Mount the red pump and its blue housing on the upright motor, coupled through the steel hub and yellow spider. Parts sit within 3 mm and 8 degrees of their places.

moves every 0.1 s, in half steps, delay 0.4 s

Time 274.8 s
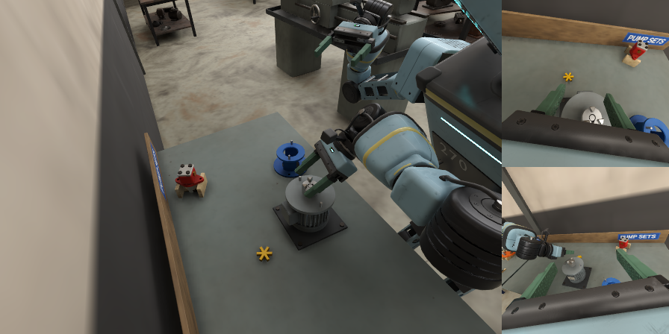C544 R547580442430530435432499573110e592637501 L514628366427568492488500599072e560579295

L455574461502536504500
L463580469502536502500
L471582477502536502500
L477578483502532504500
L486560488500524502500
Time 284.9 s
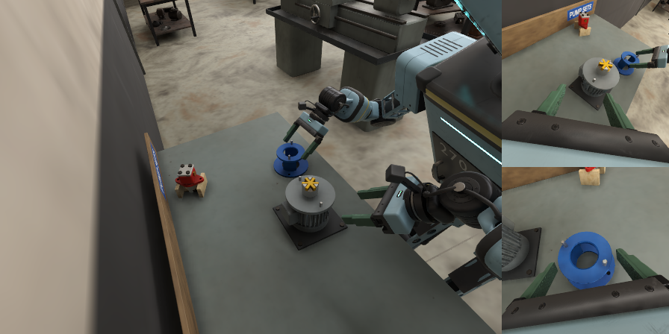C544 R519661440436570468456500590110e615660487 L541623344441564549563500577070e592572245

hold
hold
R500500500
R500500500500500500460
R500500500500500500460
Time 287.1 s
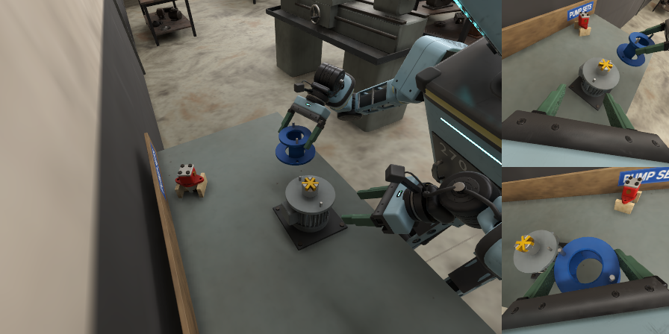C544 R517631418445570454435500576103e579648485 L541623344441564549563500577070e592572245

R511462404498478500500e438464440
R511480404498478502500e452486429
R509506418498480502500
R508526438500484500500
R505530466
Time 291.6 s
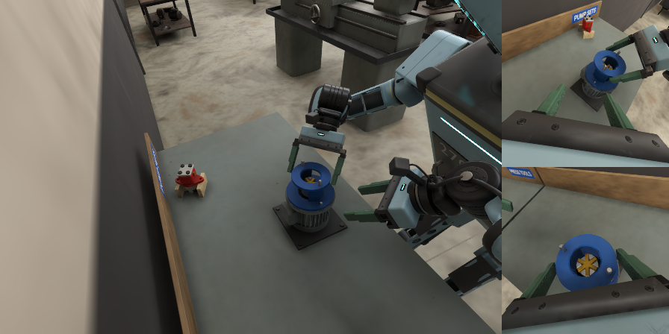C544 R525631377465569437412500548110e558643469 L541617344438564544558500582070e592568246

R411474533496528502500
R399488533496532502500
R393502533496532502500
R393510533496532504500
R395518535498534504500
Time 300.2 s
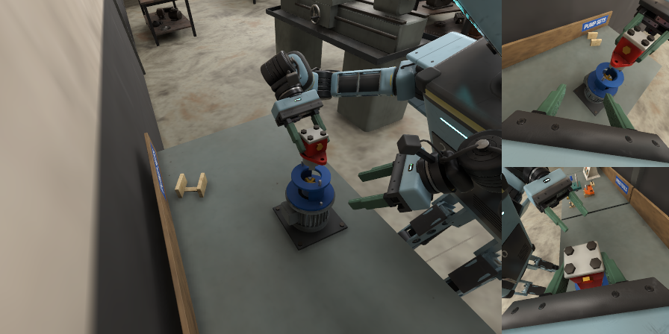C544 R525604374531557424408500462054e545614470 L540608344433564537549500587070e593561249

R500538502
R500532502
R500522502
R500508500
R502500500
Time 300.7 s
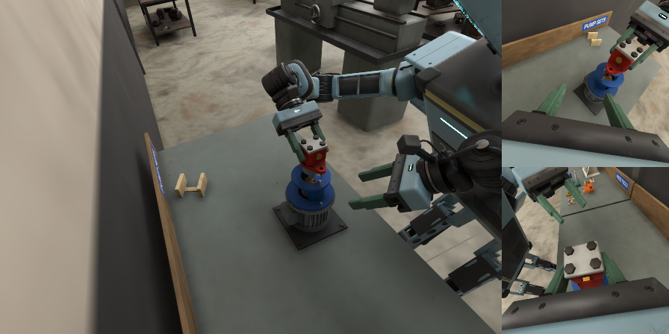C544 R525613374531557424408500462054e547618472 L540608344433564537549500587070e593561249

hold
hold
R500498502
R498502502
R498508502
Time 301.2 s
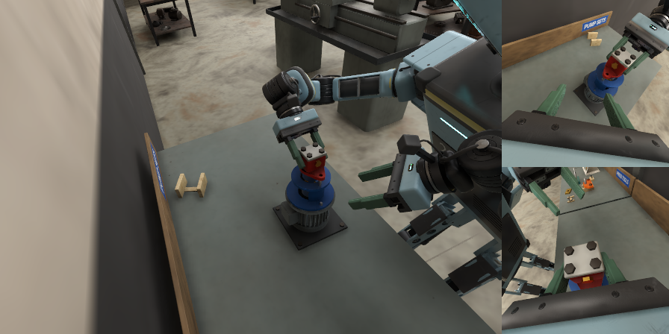C544 R526618374531557424408500461054e548620473 L540608343433564537549500587070e593561249

R500514500
R502520500e506504508
R500522500
R500518502
R500512502
R500504502
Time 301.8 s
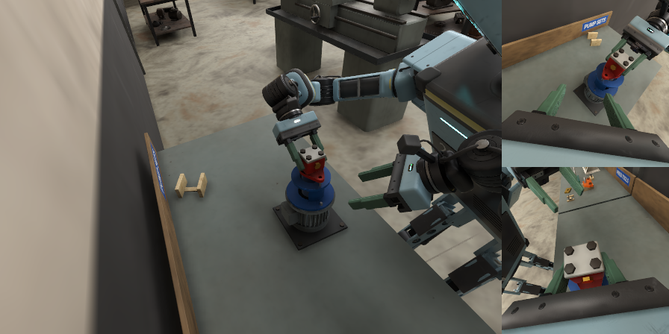C544 R525620375531557424408500461054e549622473 L540608344433564537549500587070e593561249

hold
hold
R500506500500500500531
hold
hold
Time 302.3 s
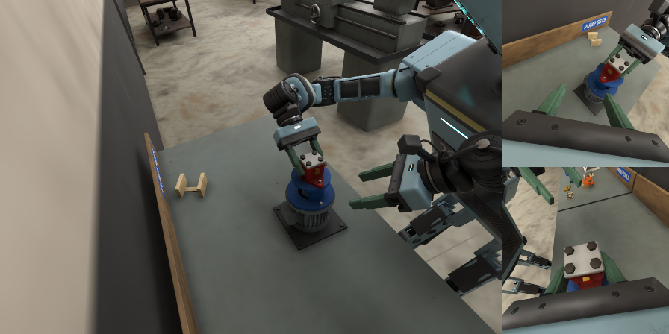C544 R526624374531557424408499461054e550623474 L540608343433564537549500587070e593561249

hold
hold
hold
R500498502
R498488506
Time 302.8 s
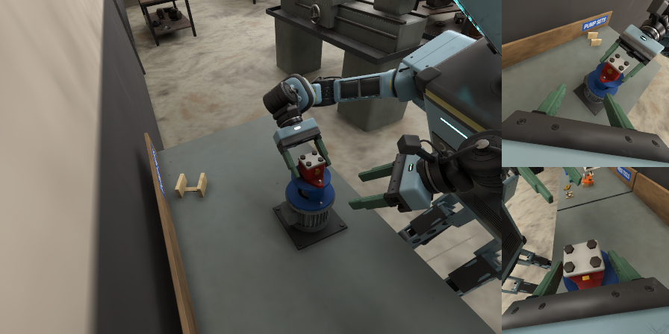C544 R526625375531558425408500461085e550623474 L540608344433564537549500587070e593561249

R494474514
R491456524
R489444532
R485436540498500500500
R483436545
R480436553
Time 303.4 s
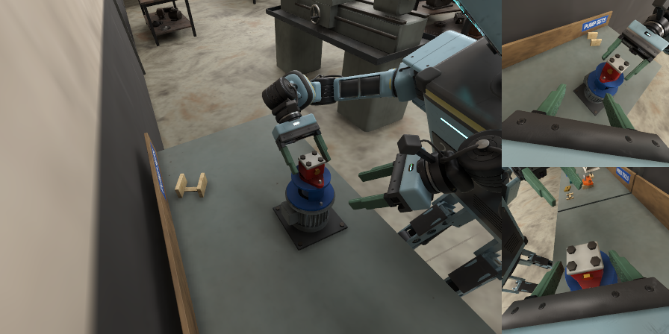C544 R525621377531558424408499461085e550622474 L540608343433564537549500587070e593561249

R478442557
R481456549
R487472532
R492484516
hold
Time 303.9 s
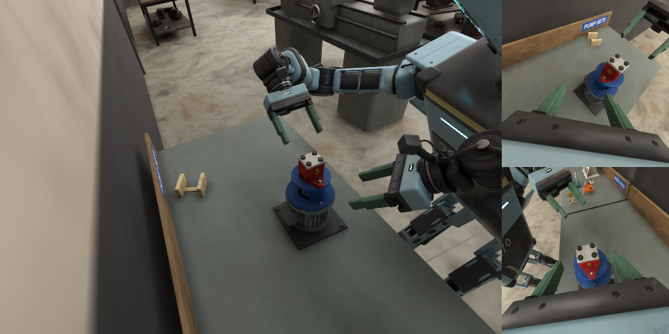C544 R520604389531557424408499462085e549614477 L540608343433564537549500587070e593561249

hold
hold
hold
hold
hold
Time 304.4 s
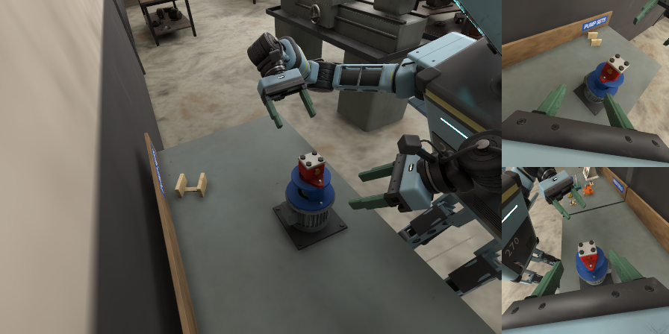C544 R517599395531557424408500462085e549610478 L540608343433564537549500587070e593561249

hold
hold
hold
hold
hold
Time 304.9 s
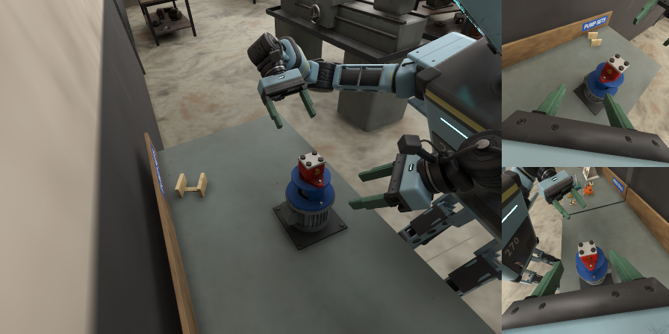C544 R517599395531557424408500462085e549610478 L540608343433564537549500587070e593561249

hold
hold
hold
hold
hold
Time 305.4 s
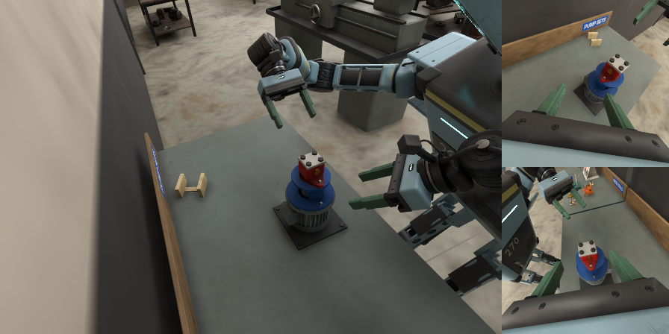C544 R517599395531557424408500462085e549610478 L540608344433564537549500587070e593561249

done
